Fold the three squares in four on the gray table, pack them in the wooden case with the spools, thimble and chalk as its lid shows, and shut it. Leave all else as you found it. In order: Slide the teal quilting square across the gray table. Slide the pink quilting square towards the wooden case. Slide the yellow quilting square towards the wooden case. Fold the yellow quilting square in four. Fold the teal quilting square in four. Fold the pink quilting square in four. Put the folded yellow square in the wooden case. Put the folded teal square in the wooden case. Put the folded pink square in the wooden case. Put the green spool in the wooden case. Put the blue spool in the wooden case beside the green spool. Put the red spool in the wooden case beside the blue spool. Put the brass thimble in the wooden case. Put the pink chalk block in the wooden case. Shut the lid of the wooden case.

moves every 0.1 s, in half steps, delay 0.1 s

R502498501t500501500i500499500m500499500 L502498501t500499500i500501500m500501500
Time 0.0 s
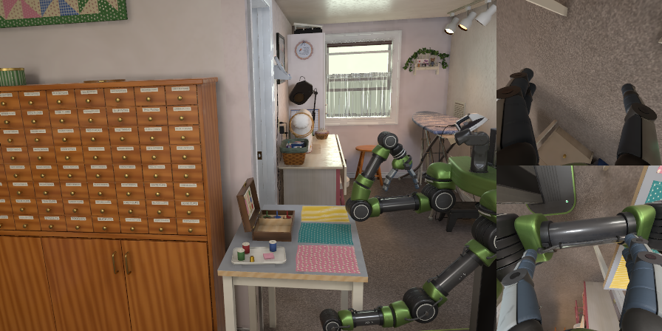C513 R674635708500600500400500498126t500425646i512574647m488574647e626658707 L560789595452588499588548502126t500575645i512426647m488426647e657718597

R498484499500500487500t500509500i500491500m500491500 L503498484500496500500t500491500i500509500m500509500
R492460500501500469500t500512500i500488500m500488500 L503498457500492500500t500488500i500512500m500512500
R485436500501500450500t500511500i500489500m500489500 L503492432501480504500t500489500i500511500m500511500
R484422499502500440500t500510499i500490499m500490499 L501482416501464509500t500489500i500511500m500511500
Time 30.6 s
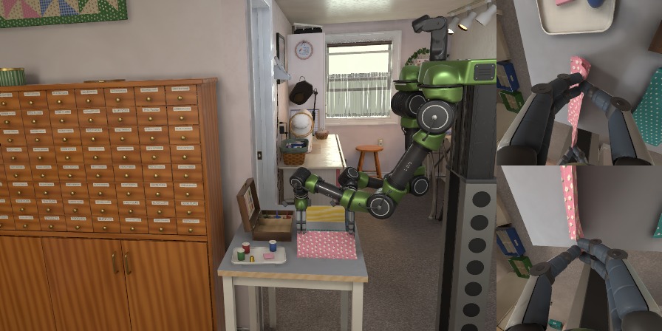C513 R605669663496595469514531594000t500494646i512506648m488506647e696632709 L554669671496595469515531594000t500508645i512496647m488497647e624621625

R515576578458502508500 L513572578458500508500
R514576576458502508500 L513572578462500509500
R514560569467500506500i500486493 L513556573469500507500
R513544560475500505500 L511540571477502505500
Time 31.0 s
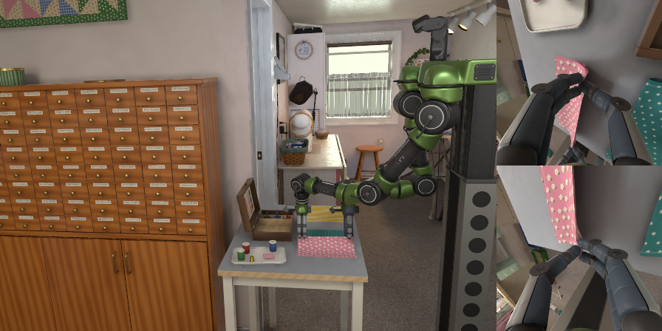C513 R607681677492584447513554583000t500494646i512506648m488506647e697632703 L556682684492584446513555583000t500508645i512496647m488497647e619610642

R512528548484500503500 L511524558487502502500
R510516528 L510512535
L507504513
hold
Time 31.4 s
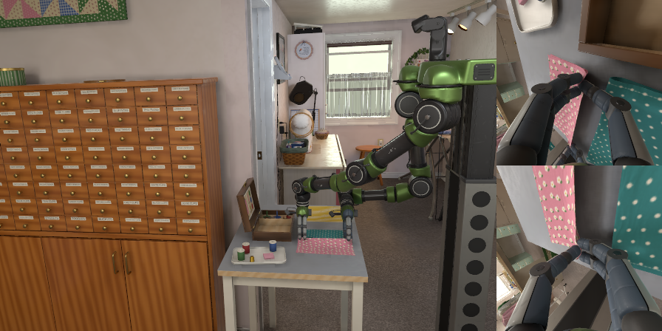C513 R608685684490578439512562578000t500494646i512506648m488506647e695632702 L558686694490578439513562577000t500508645i512496647m488497647e614599654

hold
hold
hold
Rt500513492i500489494m500491495 Lt500487494i500508496m500509496
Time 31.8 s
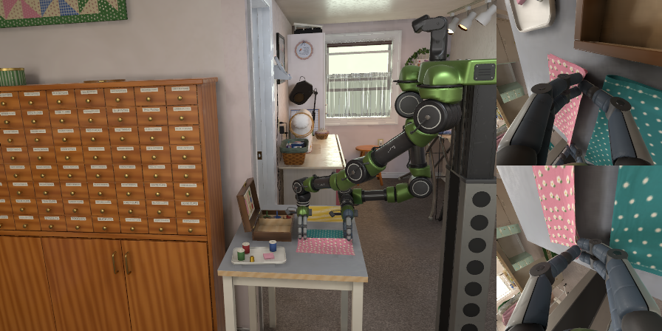C513 R609685684490579439512562578000t500494646i512506648m488506647e695632702 L558686694490579439513562578000t500508645i512496647m488497647e614599654

Rt500501497i500500497m500501498 Lt500499497i500497498m500497498
Rt500488499i500512499m500512500 Lt500511500i500486500m500486500
Rt500484501i500515500m500515501 Lt500515500i500484500m500483500
R503502499t500484501i500514501m500514501 L502500494500498500500t500515501i500485501m500484500
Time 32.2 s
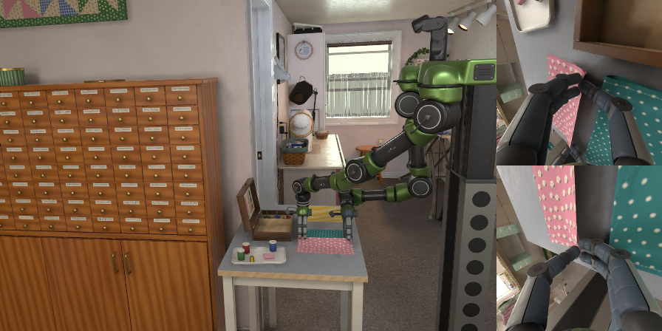C513 R609686684490579439512562578005t500489645i512511646m488511646e695632702 L558686694490579439513562578005t500512644i512489646m488490646e614599654

Rt500492500i500508500m500507500 Lt500507501i500492501m500491501
Rt500498500i500503500 Lm500497500
Li500499500
R502488507 L503486503
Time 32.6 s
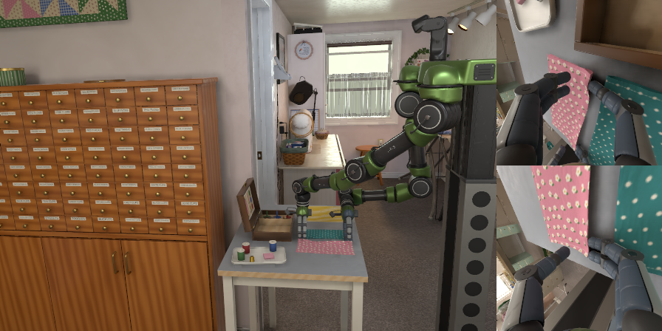C513 R609686684490579439512562578027t500477645i512521647m488521646e695632702 L558686694490579439512562578027t500523646i512479647m488479647e614598654

R505468518 L505468516
R505454525511500497500 L507454525511500499500
R505450523526500496500 L505450523526502496500
R505452516540500494500 L506454514540502494500
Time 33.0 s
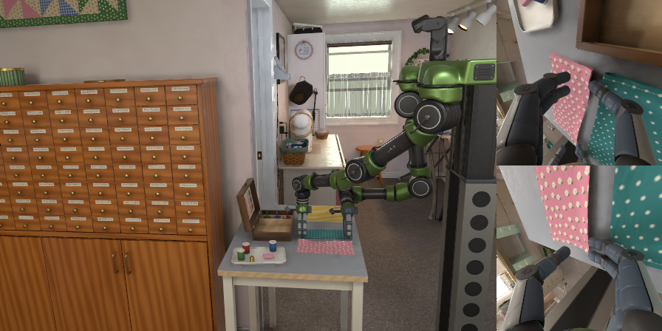C513 R609681688491581442512559580026t500478646i512521647m488521646e696632701 L558681697491581442512559580026t500523646i512479646m488479646e616602651

R505454512547502492500 L503454509547502492500
R504460522560502489500 L506460521560502489500
R507470546584502486500 L508470542582502486500
R507480552581502488500 L508480549582502486500
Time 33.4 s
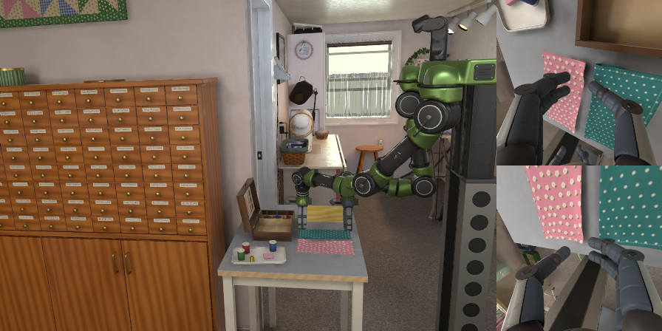C513 R610674692496595469516531594026t500478646i512521647m488521646e698631703 L559674701495595469516531594026t500523646i512479646m488479646e620613639

R503488537555502492500 L506488535557500493500
R502494515524502497500
hold
hold
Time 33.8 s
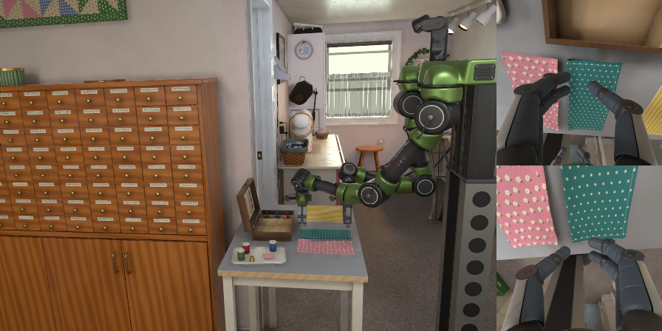C513 R611672699500600500517500598026t500478646i512521647m488521646e698632705 L560672708499600500517500598026t500522646i512479646m488479646e622617633

L501498498
hold
hold
R503500497 L502498494501500498500
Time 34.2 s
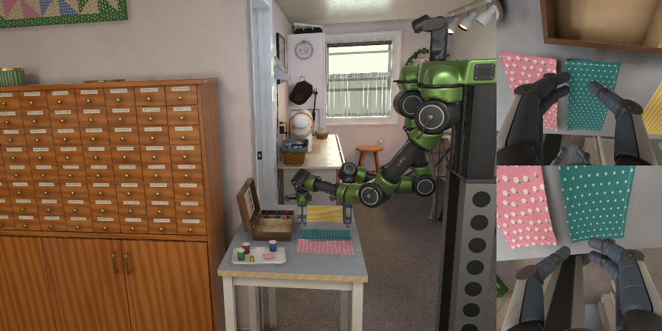C513 R611672699500600500517500598026t500478646i512521647m488521646e698632705 L560672708499600500517500598026t500522646i512479646m488479646e622617633

hold
R503500497 L503498497
hold
hold
B500498500
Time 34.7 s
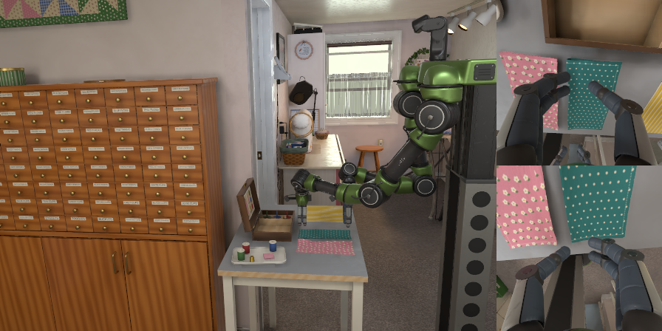C513 R611672699500600500517500598026t500478646i512521647m488521646e698631705 L560672708500600500517500598026t500522646i512479646m488479646e622617633

B500491500
R503498499 B500481500
B500471500
B500462500
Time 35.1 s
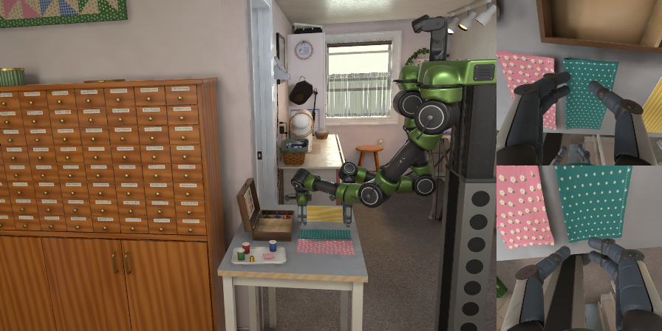C513 R612672702500600500517500598026t500478646i512521647m488521646e700631712 L560672712500600501517499598026t500522646i512479646m488479646e623617640

B500454500
B500447501
B500442501
B500439500
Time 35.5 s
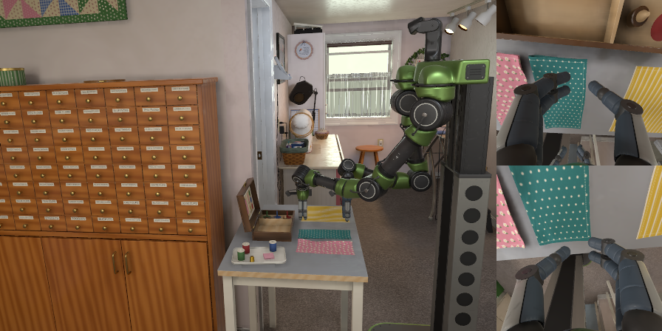C513 R615672723500600500517500599026t500478646i512521647m488521646e703631734 L564672733500600500517500599026t500522646i512479646m488479646e627617662

B500437500
B500436500
B500438500
B500441500
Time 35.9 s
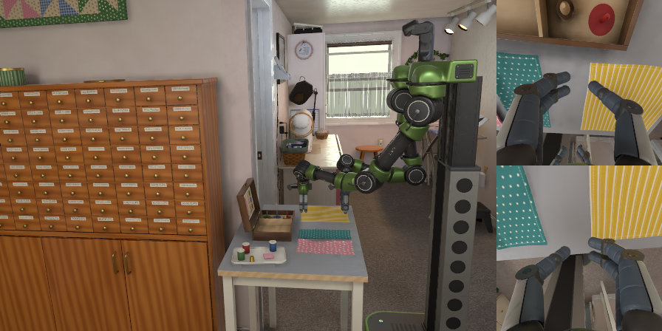C513 R619672751500600500517500599026t500478646i512521647m488521646e707631760 L568672760500600500517500599026t500522646i512479646m488479646e631617688

B500445501
B500450501
B500458500
B500467500
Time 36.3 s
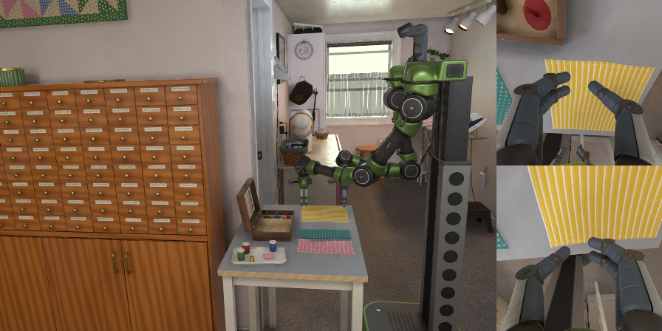C513 R623672773500600499517501599026t500478646i512521647m488521646e711631782 L572672782500600500517500599026t500522646i512479646m488479646e634617710

B500476500
B500485500
hold
hold
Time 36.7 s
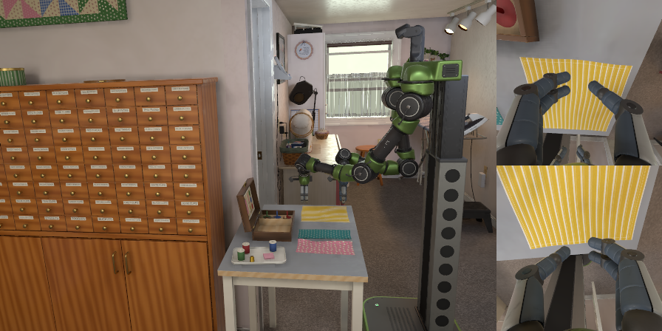C513 R624672782500600499517501599026t500478646i512521647m488521646e712631789 L573672791500600500517500599026t500522646i512479646m488479646e636617717

hold
hold
hold
R504530499 L504530495
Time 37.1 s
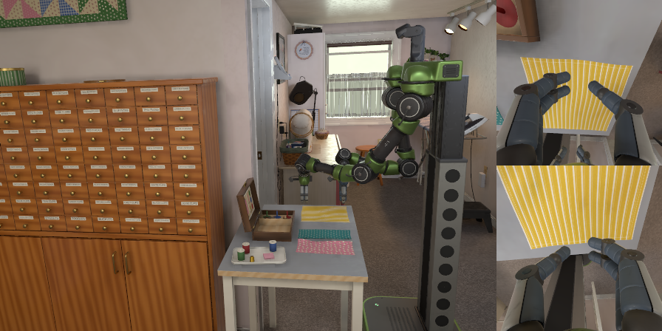C513 R624672781500600500517500599026t500478646i512521647m488521646e712631788 L573672790500600500517500599026t500522646i512479646m488479646e635617717

R506562494 L506560487
R507582492 L505582485
R506578494 L504578489
R505560497 L502560494
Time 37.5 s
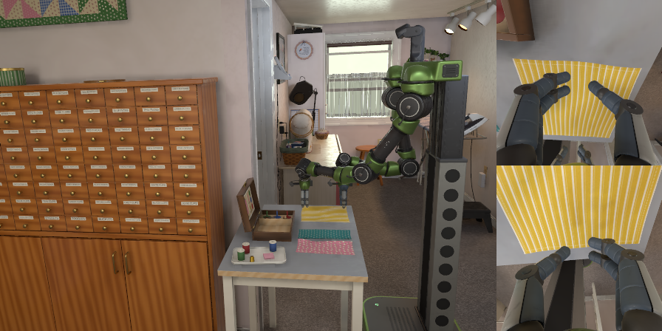C513 R625682781501600500517500599026t500478646i512521647m488521646e714631789 L574682789500600500517500599026t500522646i512479646m488479646e636618716

R503540499 L503540497
R503520499
L503506499
hold
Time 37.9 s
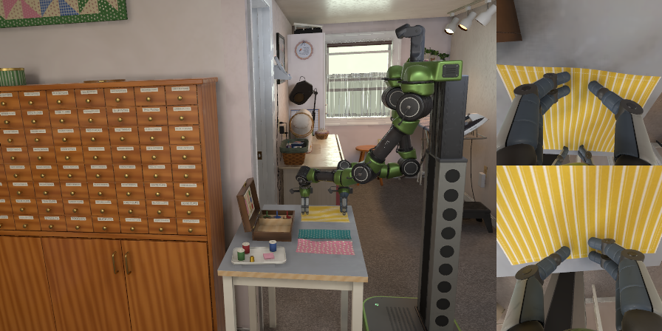C513 R625689781500600500517500599026t500478646i512521646m488521646e714631789 L574689789500600500517500599026t500522646i512479646m488479646e635617716

hold
Rt500505500i500496500m500496500 Lt500495500i500504500m500504500
hold
Rt500505500i500496500 Lt500495500i500504500m500504500
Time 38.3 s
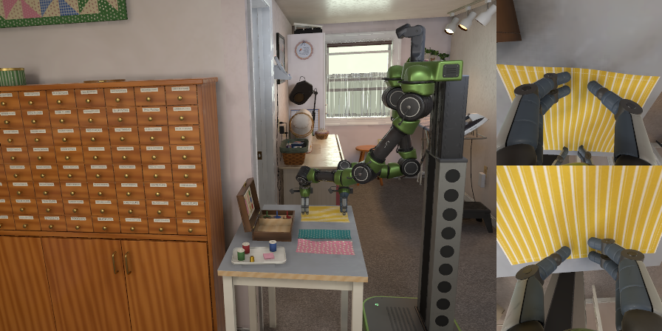C513 R625689781500600500517500599022t500480646i512519646m488519646e714631789 L574689789500600500517500599021t500519646i512481646m488482646e635617716

Rt500505500i500496500m500496500 Lt500495500i500504500m500504500
Rt500505500i500496501m500496501 Lt500495500i500504500m500504500
R502504501t500505500i500496501 Lt500495500i500504500m500504500
Rt500506500i500495500m500496500 Lt500495500i500504500m500504500
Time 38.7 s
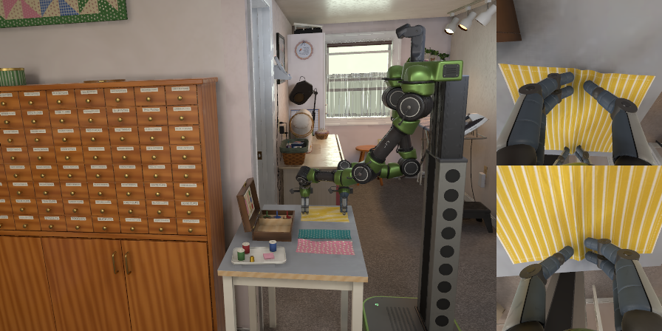C513 R625689781500600499517501599013t500485646i512515647m488514646e714631789 L574689789500600500517500599011t500513645i512485646m488486646e635617716

Rt500506500i500495500m500495500 Lt500495500i500504500m500504500
Rt500506500i500495500m500495500 L501502496t500495500i500504500m500504500
Rt500506500i500495500m500496500 Lt500495500i500504500m500504500
Rt500506500i500495500m500495500 Lt500496500i500504500m500504500
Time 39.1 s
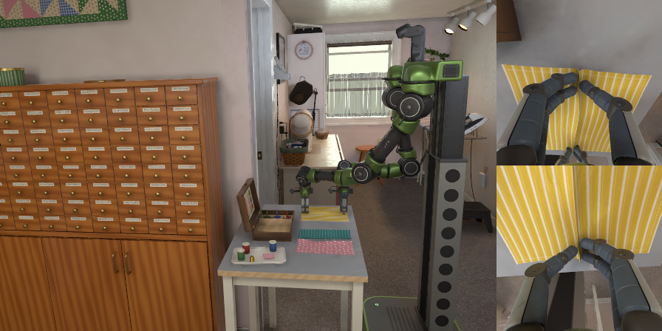C513 R625689780500600499517501599002t500490646i512509647m488509646e714631789 L574689789500600500517500599000t500507645i512489646m488490646e635617716

Rt500506500i500495500m500495500 Lt500496500i500504500m500504500
Rt500506499i500495500m500495500 Lt500496500i500504500m500505500
Rt500507499i500494500m500494500 Lt500497500i500505500m500505500
Rt500503499i500493499m500493499 Lt500500499i500506500m500506500
Rt500506497i500495498m500496498 Lt500500499i500507499m500502499
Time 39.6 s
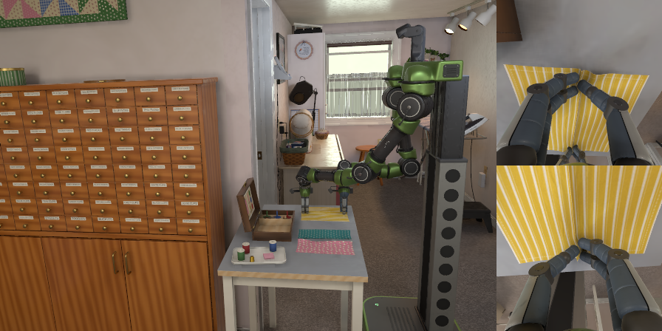C513 R625688780500600499517501599000t500492647i512507648m488507648e714631789 L574688789500600500517500599000t500506646i512492647m488493648e635617716

Rt500513494i500491496m500491496 Li500507499
Rt500519491i500487494m500488494 Lt500494498i500504498m500505498
Rt500520490i500486493m500486493 Lt500488495i500507496m500510496
Lt500483492i500511494m500514494
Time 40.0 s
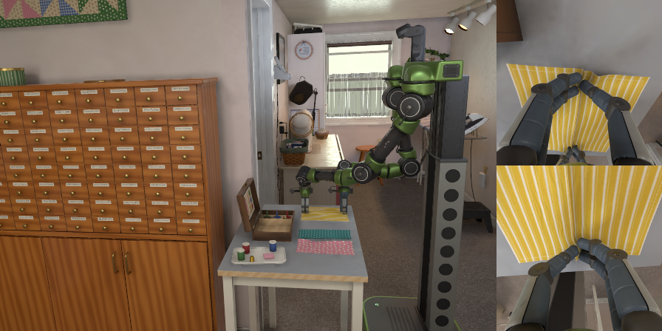C513 R625688780500600499517501599000t500492647i512505648m488506647e714631789 L574689789500600500517500599000t500508646i512495647m488494647e635617716

R503488503 L502486501t500483491i500512494m500514494
R503458503 L502456501
R503422503m500487494 L501420504
R505392506 L500390506
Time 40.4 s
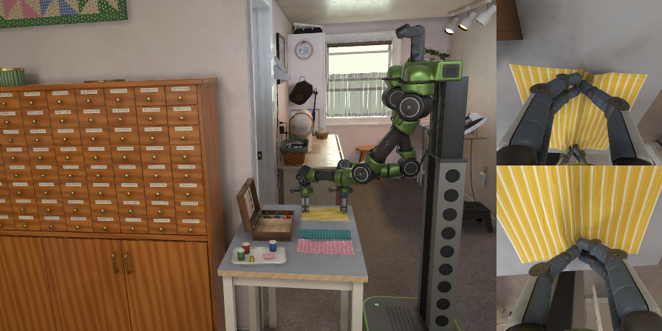C513 R625685781500600499517501599000t500493646i512505647m488505647e714631789 L574685789500600500517500599000t500506645i512495647m488496647e636618716

R506378508 L502374507
R505372510 L502368507
R504390508 L502386507
R503424505 L500418506
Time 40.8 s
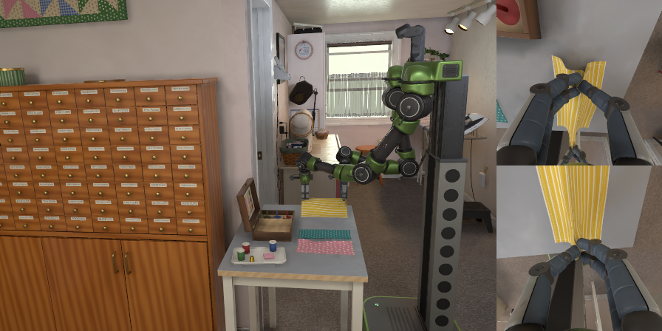C513 R625664783500600500517501599000t500493646i512505647m488505647e710632788 L574665790500600500517500599000t500506645i512495647m488496647e636617717

R500466485507498498500 L498462487504498499500
R496504453516498497500 L493500454516498497500
R491530422527498494500 L489528421526500496500
R486546397535500494500 L484542397535500494500
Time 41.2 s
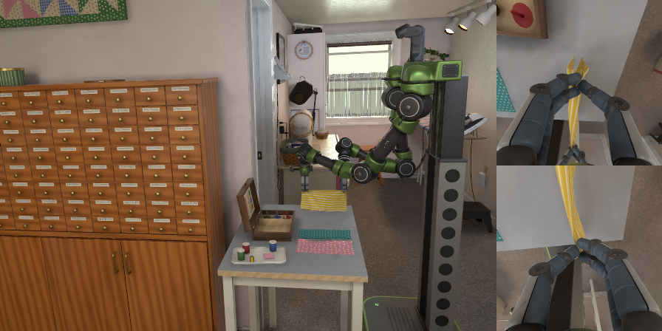C513 R625659780501600505517495598000t500493646i512505647m488505647e707632791 L574659787501600505516495599000t500506645i512495647m488496647e637620712

R484554390540500494500 L482552390540500494500
R485562393542500494500 L483560394542498492500
R487568402542500494500 L484566403544498493500
R488572410542500494500 L486570412544498495500
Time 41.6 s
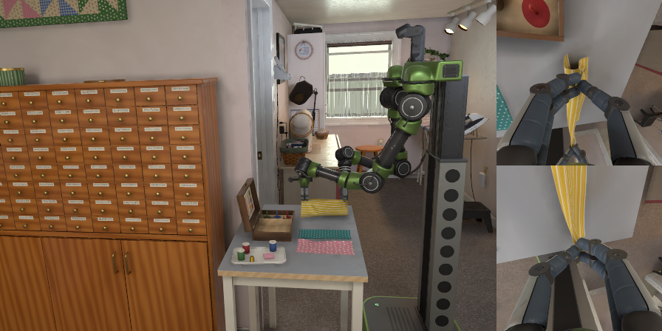C513 R622668762506596528516471594000t500493646i512505647m488505647e697633793 L571668770506596528516472595000t500506645i512495647m488496647e642626698

R491576415542500494500 L488572417544500495500
R492578420544498495500 L487576421544500495500
R490570417537498495500 L487566421540500494500
R488552417528498496500 L486550418531498495500
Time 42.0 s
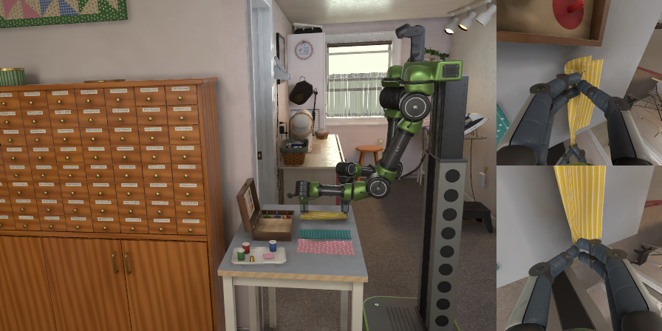C513 R620680749509585552514447584000t500493646i512505647m488505647e684633784 L569681757509585551514448584000t500506645i512495647m488496647e643627690

R489532415517500499500 L485528414520500498500
R490516413 L487512414
R493506429502500501500 L490502430
R497502455 L495498456
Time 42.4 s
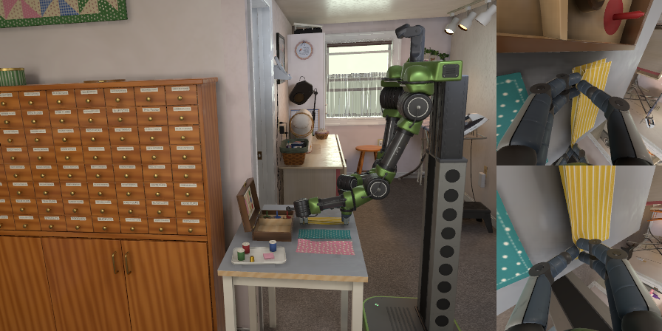C513 R617686734510579561514438577000t500493646i512505647m488505647e675630773 L566686742511578561513438577000t500506645i512495647m488496647e640626685

hold
hold
hold
Rt500518491 Lt500485492m500512494
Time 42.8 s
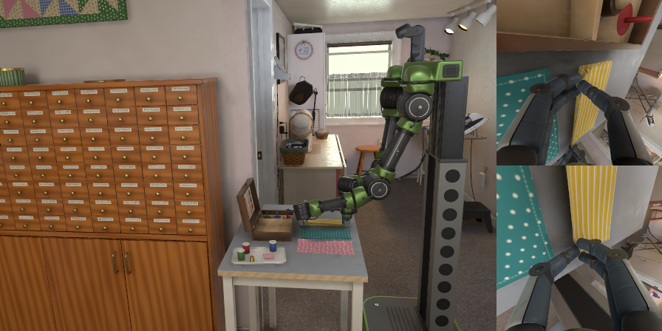C513 R616686730510579561513438578000t500493646i512505647m488505647e674629772 L566686738511578561513438577000t500506645i512495647m488496647e639626685

Rt500511494i500494496m500494496 Lt500492495i500505496m500505496
Rt500496498i500506499m500507499 Lt500506499i500493499m500493499
Rt500486499i500515500m500515500 Lt500515500i500485500m500485500
Rt500484500i500516500m500516501 Lt500517501i500484501m500483501
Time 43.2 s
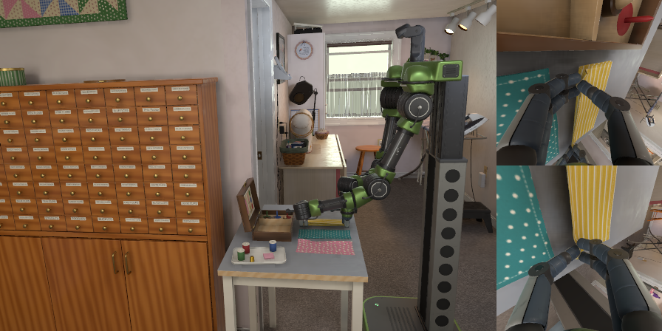C513 R617686730510579561513438578000t500491645i512507646m488507646e674629772 L565686738511579561513438577000t500508644i512492645m488493646e639626685

Rt500488501 Li500489501m500488501
Ri500506500m500505500 Lt500505500m500495500
Rt500499500i500502500 Lt500501500i500499500
R503496499 L503496499
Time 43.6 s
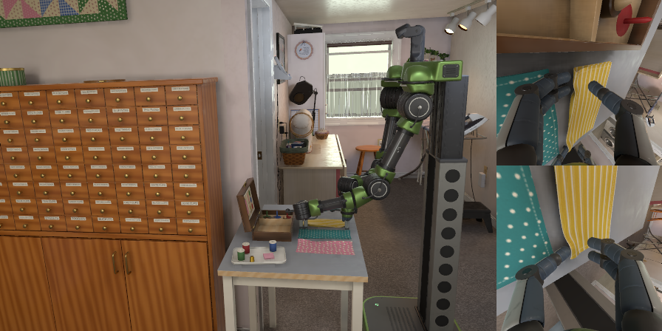C513 R617686730510579561513438578026t500478645i512521646m488521646e674629772 L565686738511579561513438577026t500522645i512479647m488479647e639626685

R500474487 L500478487
R497446476497494497500 L497456476499504504500
R496416478488472484500 L497434476498522518500
R499400496476446469500 L500424485498544539500
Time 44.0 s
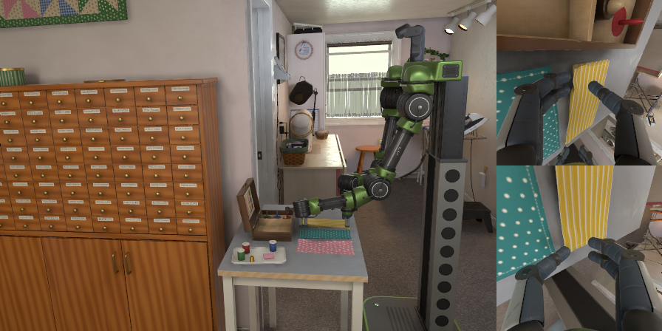C513 R616679727510580559508440580026t500478645i512521646m488521646e673629770 L565680735510579560518439577026t500522645i512479647m488479646e640626684

R499406525453422475500 L504426493494558565500
R500426554434408490500 L506436495490560587500
R500454582427398513500 L512448489484554604500
R501474597435392534500 L516458482480548611500
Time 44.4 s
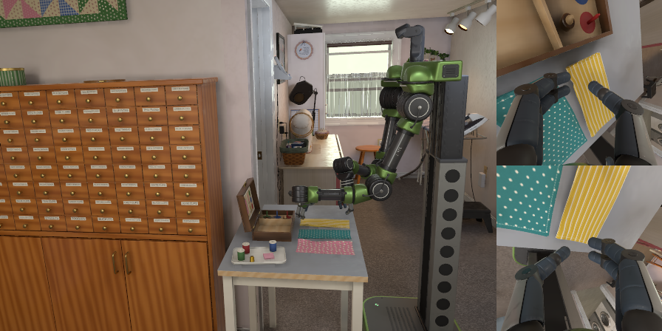C513 R615665734492595531460469586026t500478645i512521646m488521646e679632781 L564669733491583555566463566026t500522645i512479647m488479646e644628684

R504486595459388550500 L518468474474548611500
R503492583487388563500 L514476469468554607500
R502496568517388566500 L510484468460564601500
R500500554539388563500 L508490467452572592500
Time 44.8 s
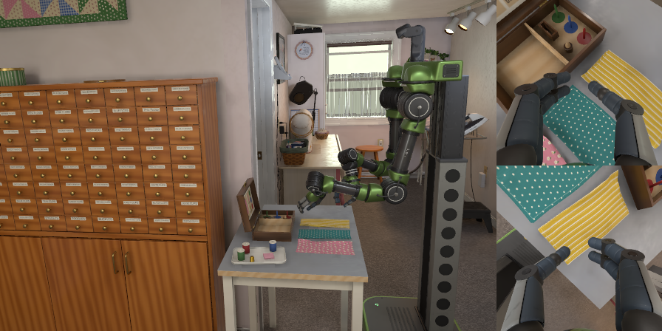C513 R614663748452588497423460550026t500478645i512521646m488521646e701633795 L566664728455574550588526541026t500522645i512479647m488479646e660632684

R500500546556388555500 L508494469445580581500
R500498542567390546500 L507494471440586571500
R501498538577392537500 L507492471435590559500
R500496534586394527500 L507492471432594550500
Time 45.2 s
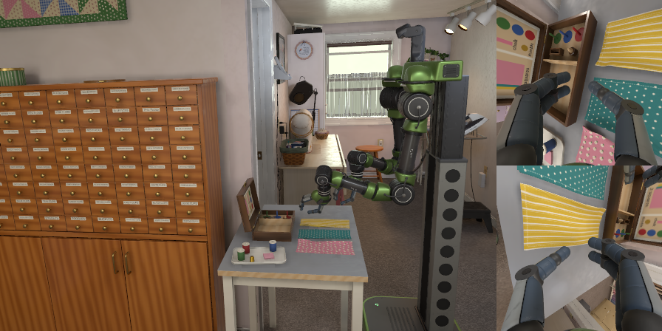C513 R613663756433573487431432478026t500478645i512521646m488521646e711631801 L567663723448568551571568483026t500522645i512479647m488479646e666633683

R498498533591396516500 L506492468429596539500
R496496534597400505500 L506492468427600527500
R494496540599406491500 L512492468426602515500
R494494546600410477500 L522490471428604503500
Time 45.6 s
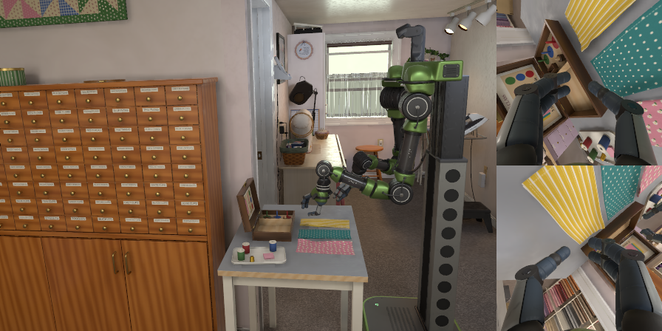C513 R612663762437577488469461413026t500478645i512521646m488521646e710631804 L568662718463580547529558424026t500522645i512479647m488479646e663633685

R491492556592418455500 L534490479438606491500
R489490568581424435500 L543492488445606483500
R479490579555430417500 L547498502457610484500
R473492588530434403500 L548502513468612490500
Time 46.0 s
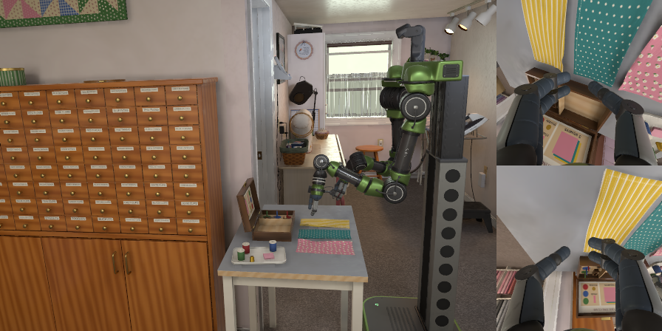C513 R611662773468595506512510401026t500478645i512521646m488521646e701633796 L575661715494595530475527407026t500522645i512479647m488479646e660632688

R457494577512418420500 L545506523476616503500
R445496556497392451500 L542510528483620514500
R448506519485372481500 L538514533489624522500
R458516481479366500500 L532518537493624523500
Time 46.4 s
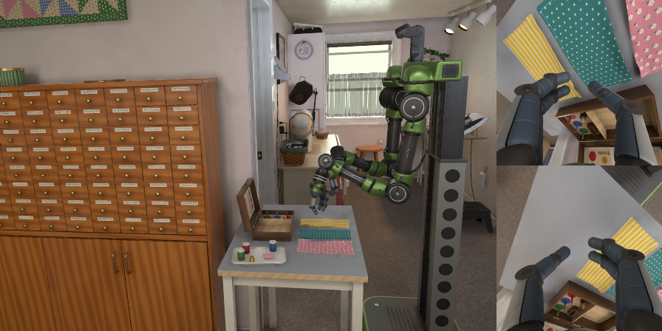C513 R602662784504600501566498425026t500478645i512521646m488521646e692633791 L582663719507598517418515445026t500522645i512479647m488479646e668633686

R470528436479380508500 L529522542493624521500
R474538402482400511500 L525526548493618517500
R474550375487434508500 L532538566495586511500
R476556363492464504500 L540552588498548506500
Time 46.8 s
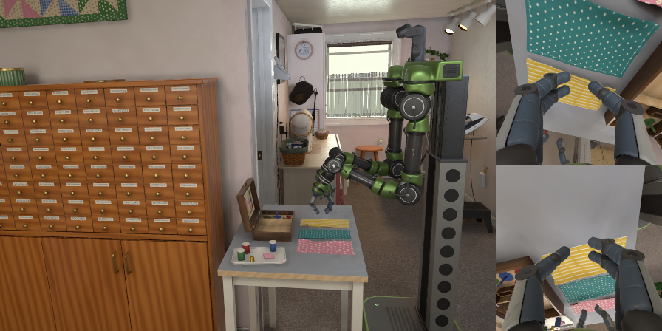C513 R597668770502600493597497478026t500478645i512521646m488521646e694633791 L587668727505600508401504509026t500522645i512479647m488479646e675633682

R484544390 L537546576
R496524434 L526526546
hold
hold
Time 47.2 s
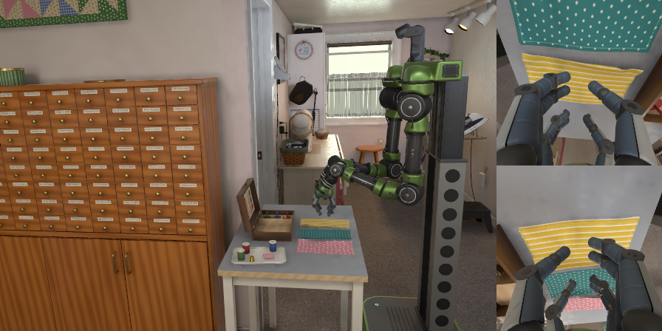C513 R594674756502600492599497484026t500478645i512521646m488521646e689633790 L591674737505600507402503517026t500522645i512479647m488479646e676633682

hold
hold
hold
hold
hold
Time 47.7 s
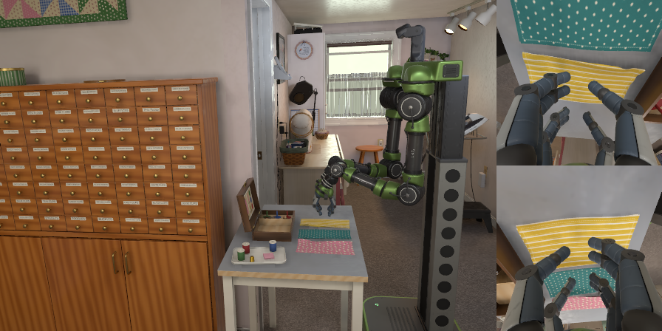C513 R594674756502600491599497484026t500478645i512521646m488521646e690633790 L591674737505600508401503517026t500522645i512479647m488479646e676633682

R502498501 L502498501
L501498503
R501498503
hold
hold
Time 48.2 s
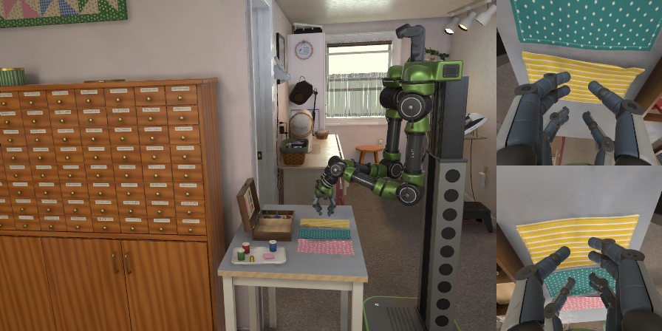C513 R594673756502600491599497484026t500478645i512521646m488521646e690633790 L591674738505600508401503517026t500522645i512479647m488479646e676633682

hold
R503528499500504500500t500496500i500504500m500505500 L501528498500504500500t500504500i500496500m500495500
R503558497500508500500 L497558497500508500500
R503576497 L497576497i500496500m500496500
R501572498 L498572499
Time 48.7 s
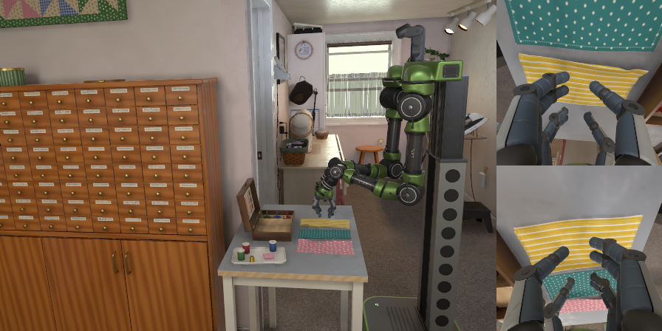C513 R595679756502600491598496481033t500474645i512524646m488525646e690633790 L591680737505600508402504519033t500525645i512476647m488475646e676633681

R501554498499502502500 L500554500
R503536499 L502536501
L503518499
R502506501
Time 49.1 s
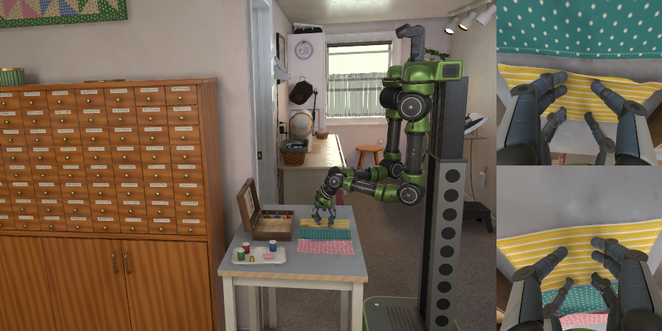C513 R594688756501600491598497480034t500474645i512525646m488526646e691633790 L590689737505600508402503520034t500526645i512475647m488475647e677633681

Lt500501501
R502506501 Lt500501501
hold
Rt500503500i500496500m500496500 Lt500497501i500504500m500504500
Rt500504500m500495500 Lt500496500m500505500
